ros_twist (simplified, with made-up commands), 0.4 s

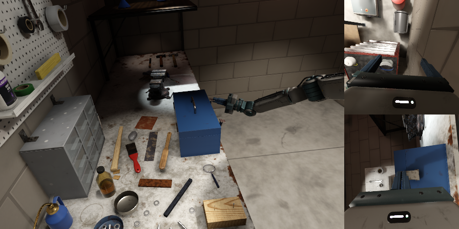R 365 -910 136, 88 -46 13, 14 -1 -99, 3. L 524 712 529, 0 0 -100, 0 100 0, 110. Camera 644 188 787, -1 -83 -55, -99 7 -8

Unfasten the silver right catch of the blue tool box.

right_twist: {linear: {x: -0.015, y: -0.001, z: 0.012}, angular: {x: 0.01, y: -0.42, z: 0.02}}
right_gripper: {position: 0.000}
left_twist: {linear: {x: 0.001, y: 0.000, z: 0.000}, angular: {x: 0.00, y: 0.00, z: 0.00}}
left_gripper: {position: 0.110}
